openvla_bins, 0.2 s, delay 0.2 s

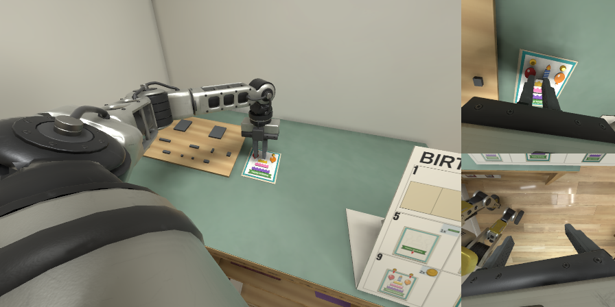R 388 278 123, 0 72 69, 100 5 -5, 100. L 99 1 647, 8 82 57, 95 12 -29, 16. Base. Head 49 44. Camera 1323, 0 -72 -69

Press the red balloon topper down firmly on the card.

128 128 128 128 128 128 231 128 130 130 128 128 128 37 128 128 128 128 128
